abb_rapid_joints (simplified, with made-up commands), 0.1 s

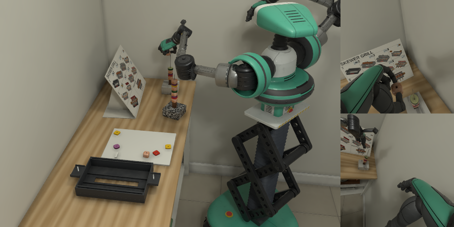R joints 22 117 26 130 114 -78 48, 331 -239 476, 0 0 -100, 100 0 0, 96, tips 15 -12 123, 21 106 124, 4 106 125, -13 107 122, -28 104 102. L joints 86 23 -75 72 43 -79 96, 681 95 273, 24 -28 -93, -76 -66 0, 13, tips 18 -27 107, 18 -66 108, 6 -45 63, -10 -42 56, -22 -42 51. Torso joints 324. Base. Camera -817 1378 1182, 63 -54 -56, -66 -75 -1
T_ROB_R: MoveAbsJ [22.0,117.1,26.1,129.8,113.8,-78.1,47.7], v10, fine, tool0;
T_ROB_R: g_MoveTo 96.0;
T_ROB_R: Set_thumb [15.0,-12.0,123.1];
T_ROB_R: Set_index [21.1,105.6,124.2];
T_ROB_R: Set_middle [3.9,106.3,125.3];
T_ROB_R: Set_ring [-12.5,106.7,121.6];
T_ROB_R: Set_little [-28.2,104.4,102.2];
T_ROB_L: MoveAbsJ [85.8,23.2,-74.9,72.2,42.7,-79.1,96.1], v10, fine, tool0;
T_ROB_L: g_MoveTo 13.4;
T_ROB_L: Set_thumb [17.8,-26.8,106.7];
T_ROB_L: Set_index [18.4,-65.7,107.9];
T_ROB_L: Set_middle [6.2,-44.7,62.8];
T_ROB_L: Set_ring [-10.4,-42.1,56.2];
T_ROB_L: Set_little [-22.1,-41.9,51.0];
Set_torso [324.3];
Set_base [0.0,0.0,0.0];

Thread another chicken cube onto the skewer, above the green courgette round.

T_ROB_L: MoveAbsJ [86.5,20.0,-74.7,68.8,42.6,-79.0,95.1], v150, fine, tool0;
T_ROB_L: g_MoveTo 0.0;
T_ROB_L: Set_thumb [18.3,-39.7,101.1];
T_ROB_L: Set_index [20.4,-51.6,100.6];
T_ROB_L: Set_middle [6.2,-44.7,62.7];
T_ROB_L: Set_ring [-10.6,-42.3,56.1];
T_ROB_L: Set_little [-21.7,-41.9,50.8];
